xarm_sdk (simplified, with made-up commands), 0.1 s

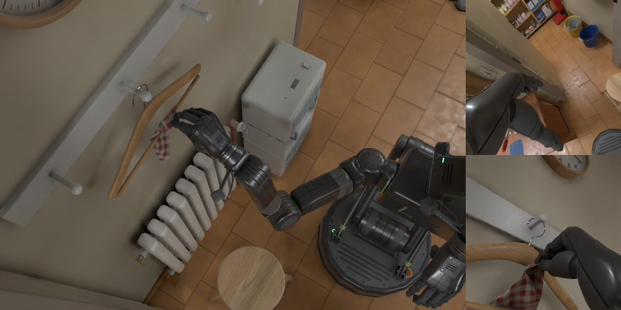R 357 -688 1448, -1 -95 -30, -16 -29 94, 0, tips 12 48 124, 21 51 126, 3 50 127, -12 47 121, -28 49 109. L 360 -27 1393, -9 0 -100, -100 0 9, 96, tips 15 12 123, 21 -106 124, 4 -106 125, -13 -107 122, -28 -104 102. Camera 661 -285 2447, -28 -22 -93, -52 85 -5
right.set_servo_cartesian([357.1, -687.7, 1447.9, 107.6, -8.8, -3.2])
right.set_gripper_position(0)
right.move_thumb(12.1, 47.5, 123.9)
right.move_index(21.0, 50.5, 125.7)
right.move_middle(3.1, 50.3, 126.8)
right.move_ring(-12.3, 46.9, 121.2)
right.move_little(-27.5, 48.9, 109.2)
left.set_servo_cartesian([360.0, -27.1, 1392.6, 174.9, -0.1, -90.0])
left.set_gripper_position(850)
left.move_thumb(15.0, 12.0, 123.1)
left.move_index(21.1, -105.6, 124.2)
left.move_middle(4.0, -106.2, 125.3)
left.move_ring(-12.6, -106.9, 121.5)
left.move_little(-28.2, -104.3, 102.2)

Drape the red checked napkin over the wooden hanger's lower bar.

right.set_servo_cartesian([356.2, -698.4, 1451.9, 109.2, -9.1, -3.6])
right.set_gripper_position(4)
right.move_thumb(18.9, 74.5, 110.4)
right.move_index(19.0, 32.8, 117.5)
right.move_middle(4.9, 39.1, 120.8)
right.move_ring(-12.2, 46.7, 121.1)
right.move_little(-27.7, 49.6, 109.2)
left.set_servo_cartesian([360.0, -26.9, 1392.7, 174.9, -0.1, -90.0])
